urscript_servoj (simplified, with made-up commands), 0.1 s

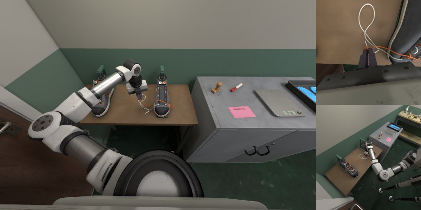R joints -70 90 85 109 90 91 -56, 713 124 106, 7 -2 -100, 30 -95 4, 5. Torso joints 616. Base. Camera 246 1 603, 63 1 -77, 1 -100 0
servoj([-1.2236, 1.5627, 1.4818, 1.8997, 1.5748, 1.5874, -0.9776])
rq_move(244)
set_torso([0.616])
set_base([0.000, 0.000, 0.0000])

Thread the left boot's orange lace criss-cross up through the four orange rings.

servoj([-1.1776, 1.5912, 1.4571, 1.9782, 1.5851, 1.6231, -0.6880])
rq_move(255)
set_torso([0.619])
